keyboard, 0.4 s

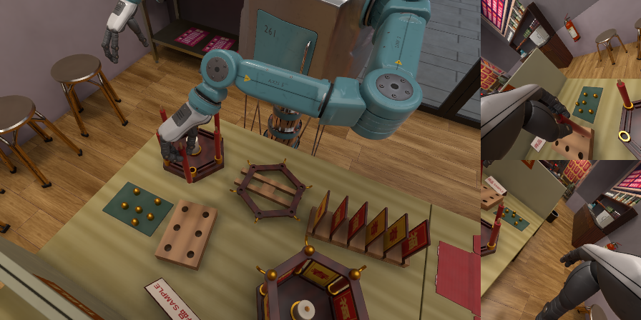R -333 465 770, 0 100 0, -66 0 -75, 96, tips 15 -12 123, 24 105 124, 6 106 125. L -120 480 379, 0 100 0, 85 1 52, 9, tips 15 -33 125, 24 -58 126, 7 -57 126. Base. Camera 1500, 2 80 60, 100 -3 0

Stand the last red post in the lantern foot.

L> a5 f28 w61 x9
